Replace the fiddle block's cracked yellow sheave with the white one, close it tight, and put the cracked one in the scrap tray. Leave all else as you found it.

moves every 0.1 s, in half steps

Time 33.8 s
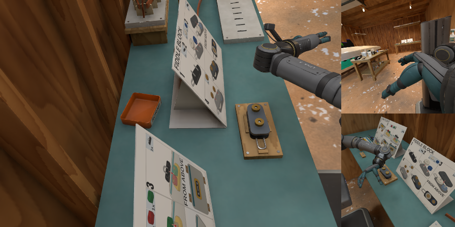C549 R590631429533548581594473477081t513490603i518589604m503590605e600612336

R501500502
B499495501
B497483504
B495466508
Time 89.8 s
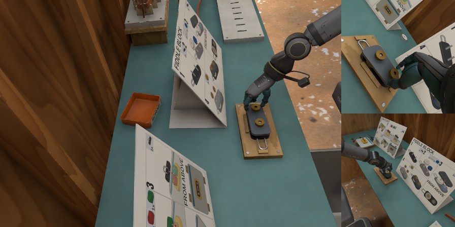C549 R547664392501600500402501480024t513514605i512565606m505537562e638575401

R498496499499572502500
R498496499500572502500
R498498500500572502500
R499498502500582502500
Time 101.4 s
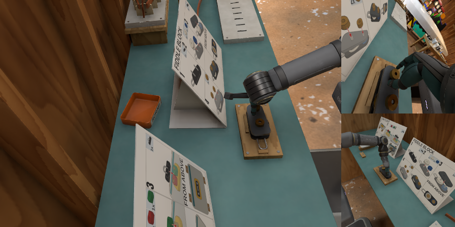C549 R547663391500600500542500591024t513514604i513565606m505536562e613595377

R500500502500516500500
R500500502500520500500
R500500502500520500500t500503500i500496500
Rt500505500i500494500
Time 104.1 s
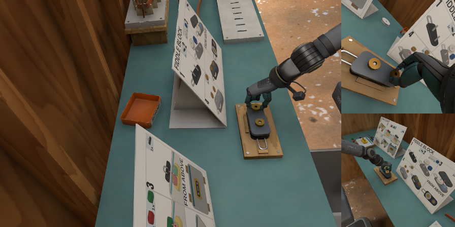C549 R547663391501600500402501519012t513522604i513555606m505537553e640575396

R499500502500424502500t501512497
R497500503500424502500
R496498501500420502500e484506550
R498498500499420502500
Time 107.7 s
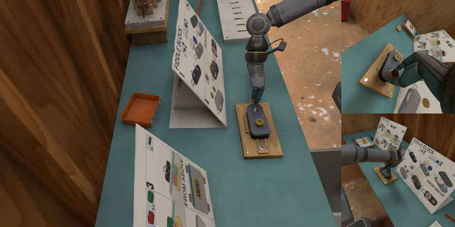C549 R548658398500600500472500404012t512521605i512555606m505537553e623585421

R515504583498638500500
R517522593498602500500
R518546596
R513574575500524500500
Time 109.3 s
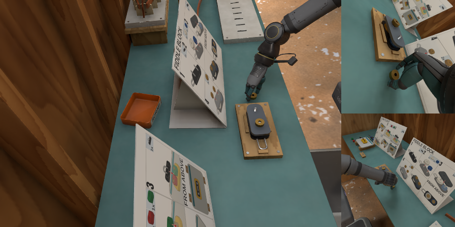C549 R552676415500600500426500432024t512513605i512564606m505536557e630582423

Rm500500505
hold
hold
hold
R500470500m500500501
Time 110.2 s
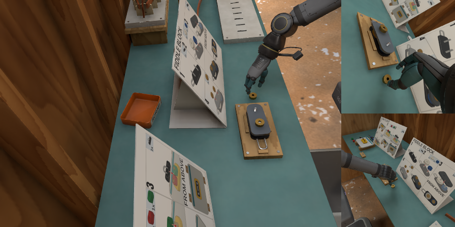C549 R551665414500600500413500452025t512513605i512565606m505536562e636578416

R497450474500596500500
R498462476500586500500
R496470474500578502500
R494478468499570502500
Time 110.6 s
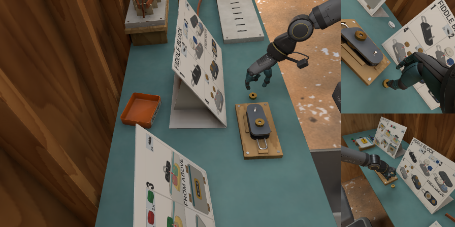C549 R551659410501600500400501496025t512513605i512565606m505536562e644574405

R493486463499566502500
R494494458498562500500
R494496458500562500500
R492498452500572500500
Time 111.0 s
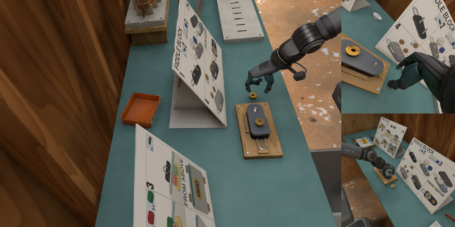C549 R551658404501600499403502525025t512513605i512565606m505536562e645574402

R491498440500590502500
R488496427503610503500
R485496417503626503500
R486496413503636503500
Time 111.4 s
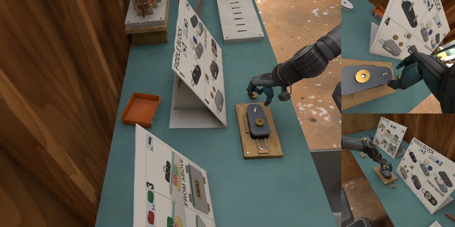C549 R549658392501600499436501576025t512513605i512565606m505536562e636576400

R489502418502642501500
R493510425502644500500
R496514435502644500500
R499520447501630498500e395598452
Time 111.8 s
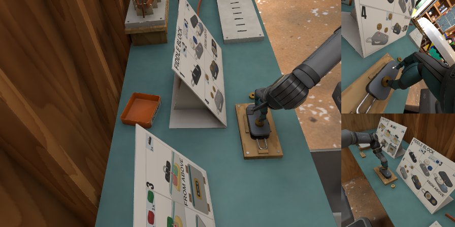C549 R547659380499600499507501600025t512513605i512565606m505536562e616587393

R499530465501592498500e426578469
R502536483
R501530496
hold
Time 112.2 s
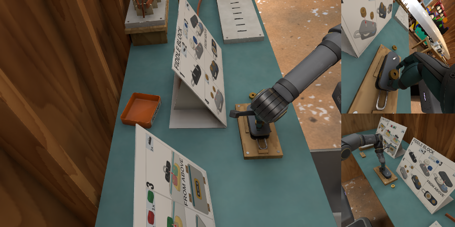C549 R548663377500600500536500593025t512513605i512565606m505536562e606597389

hold
hold
hold
R500500502500492500500
R500500500500486500500t500503500i500496500
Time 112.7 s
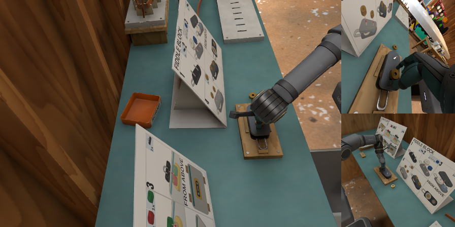C549 R548664377500600500537500593025t512513605i512565606m505536562e606597389

Rt500505500i500494500
Rt500505500i500494500
Rt500505500i500493500
R500498502t500505500i500493500
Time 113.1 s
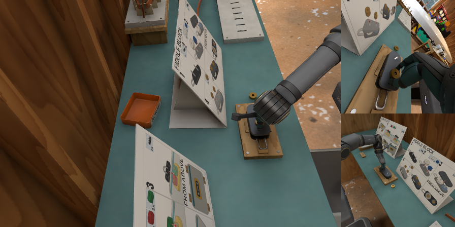C549 R548664377500600500531500595017t512518605i513559606m505536562e607596389

Rt500505500i500498500
Rt500505500i500499499
Rt500501500i500495499
Rt500505499i501490498m500500499
Rt501509497i502485496m500500497
R500498500500492500500t501512496i503483495
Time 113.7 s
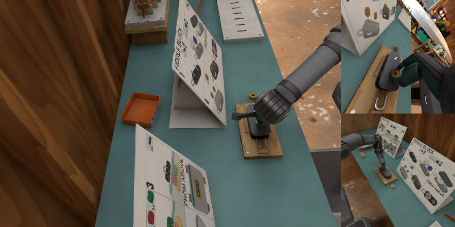C549 R548664377500600500531500595012t512522605i512556606m505536561e607596389

R498498500498452500500m500500497
R498498500499406502500t501512497i502485496m500500497
R498498500499368502500
R500498500500348502500m500500497
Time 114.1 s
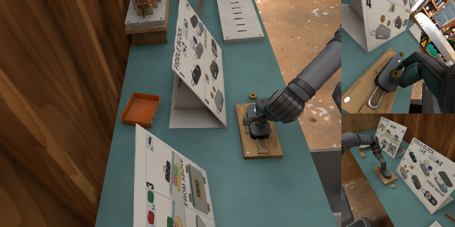C549 R547664377500600499495501600011t512522604i512556606m506536558e613589391

R500498500500342500500
R500498498502340500500
R500498498500340500500m500500498
R501498498500344500500
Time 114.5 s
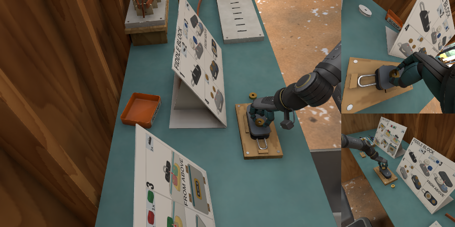C549 R547664377500600500428500570012t512522604i512555606m506536556e629579397

R501500498498358500500
R501500498499374502500m500501498e532490545
R500500498499388502500
R500500498499392502500
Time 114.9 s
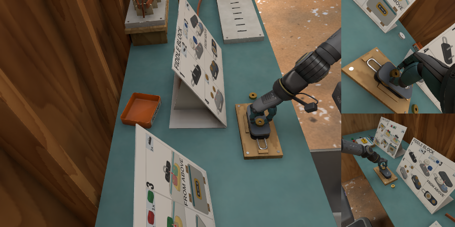C549 R548664377501600500400501494012t512523604i512556606m506537553e636576404

R500500498499392502500
R498496499496386501500
R498494499496372501500
R498494499496358501500
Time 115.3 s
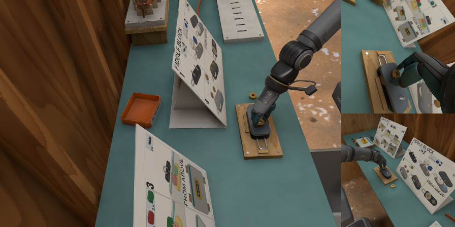C549 R548664376501600502421502438012t511522604i512555606m506537553e629584426

R498494500496348501500
R498496500496342499500
R500498502497340497500
R500500502497340497500
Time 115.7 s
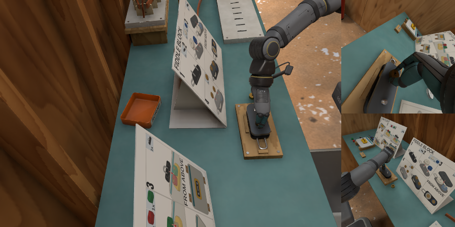C549 R547663376498600501492501400013t513521605i512554606m506537553e614607441

R502502501499340496500
R502502501499340496500e397572380
R504502501501340496500
R504502501501350496500
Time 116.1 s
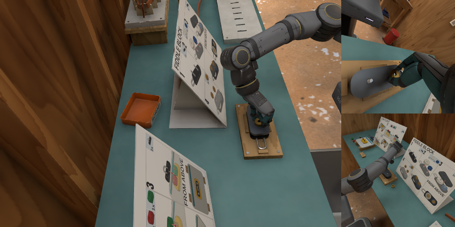C549 R547664376498600500562501422013t514521605i512554606m506537553e598619426

R504500499501392496500e461516388
R504498499
hold
hold
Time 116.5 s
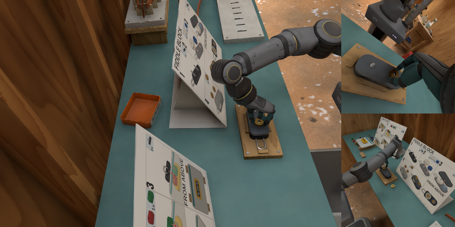C549 R547664376499600499595500468013t514521605i512554606m506537553e594621413

hold
hold
Rt499511497i502489496
Rt500505499i501495499
Rt500499500i500501500
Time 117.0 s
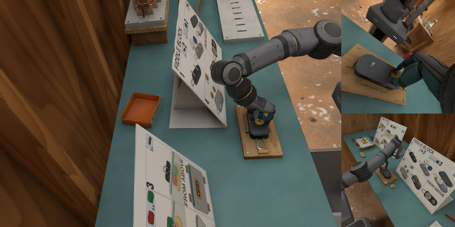C549 R548664376500600499595500469013t514520605i513554606m506537553e594621412

Rt500499500
Rt500498500i500502500
Rt500498500i500502500
Rt500496500i500505500
Rt499493500i500509500m500499504
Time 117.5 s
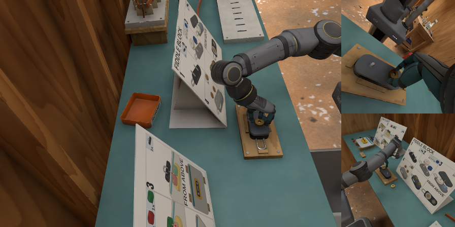C549 R548664376500600499595500469018t514517605i513558606m506537553e593621412

Rt499495500m500498506
Rt499499500i500504500m500499507
Rm500500505
Rm500501504
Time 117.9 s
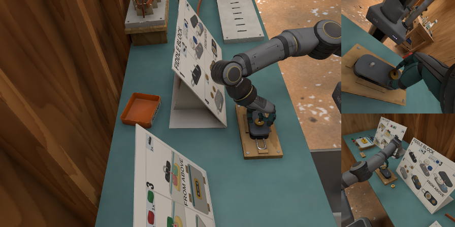C549 R548664376500600499595500469024t513513605i513565606m506536560e594621412

R500500502500502500500
R500500502500538500500
R498500500500586500500
R498498500500628500500
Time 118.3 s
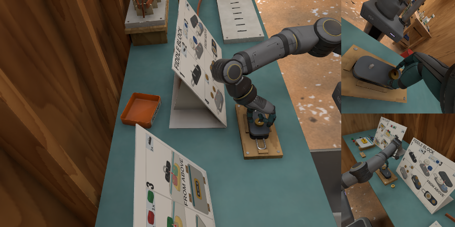C549 R548664376500600500589500455024t513514605i513565606m506537562e595620416

R498496500500652500500
R499496502498660499500e592438627
R499496502498664499500
R499498502496664499500
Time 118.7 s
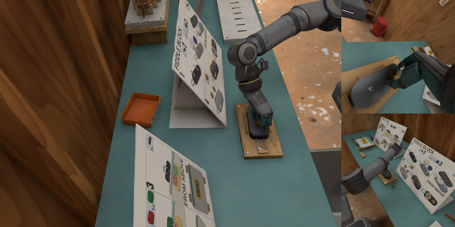C549 R547664376499600501528501404024t513514605i513565606m506537562e607612435

R499498502496664501500
R500500502496664501500
R501504504498662500500
R501504506498648500500
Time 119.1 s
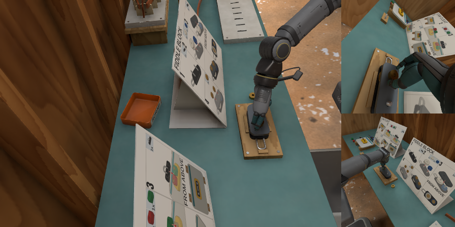C549 R547664376501600501444501417024t513514605i513565606m506537562e624591434

R500504506499628502500
R500498506499612502500
R499494504499604504500e546454364
R499494504499600502500
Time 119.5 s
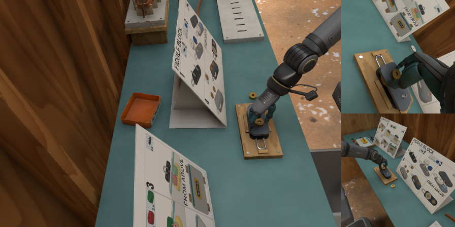C549 R547665377502600500405502468024t513514605i513564606m506537562e634577410

R499494504499600502500i500500499
R497494503500604502500
R497494503503622503500
R497494503503640503500
